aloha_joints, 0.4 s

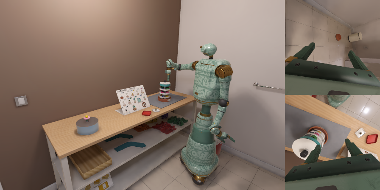R joints 45 75 -32 124 139 -137 119, 337 -374 1211, 0 -1 -100, 42 91 -1, 80. L joints -13 -4 20 44 -4 -91 54, -77 326 689, -75 26 -60, -18 80 57, 110. Torso joints 508. Base. Camera 1065 1473 1621, -19 -93 -30, -98 20 0
[-0.235, -0.076, 0.344, 0.773, -0.065, -1.587, 0.934, 1.00, 0.792, 1.303, -0.551, 2.160, 2.433, -2.393, 2.081, 0.73, 0.508, 0.000, 0.000, 0.000]

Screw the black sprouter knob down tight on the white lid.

[-0.234, -0.076, 0.344, 0.772, -0.065, -1.586, 0.934, 1.00, 0.866, 1.251, -0.625, 2.180, 2.454, -2.425, 2.178, 0.73, 0.508, 0.000, 0.000, 0.000]
